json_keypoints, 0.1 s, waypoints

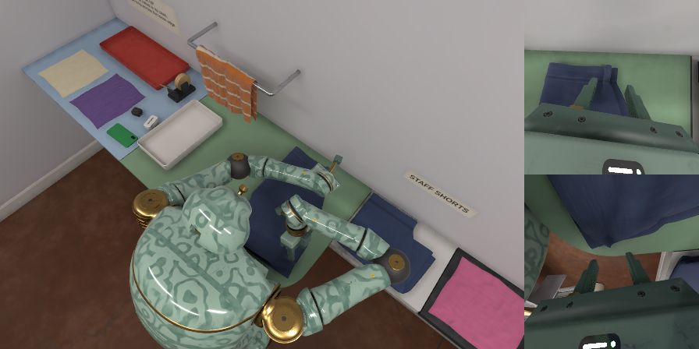R 332 -150 91, -19 -24 -95, 98 -6 -18, 50. L 654 -68 82, 63 17 -76, -11 -95 -30, 50. Base. Camera 18 -254 1129, 40 32 -86, 62 -79 -1
{"right": {"points": [354.7, -121.4, 205.3, 298.3, -147.7, 97.0, 366.7, -151.8, 84.7]}, "left": {"points": [578.5, -87.8, 172.6, 650.3, -100.9, 71.1, 657.8, -34.3, 92.1]}, "base": [0.0, 0.0, 0.000]}

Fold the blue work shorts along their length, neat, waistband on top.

{"right": {"points": [373.9, -123.6, 224.0, 321.0, -143.9, 112.7, 389.8, -147.5, 102.4]}, "left": {"points": [563.3, -54.1, 211.1, 616.7, -80.6, 101.2, 638.8, -16.3, 118.9]}, "base": [-0.1, -0.9, 0.000]}
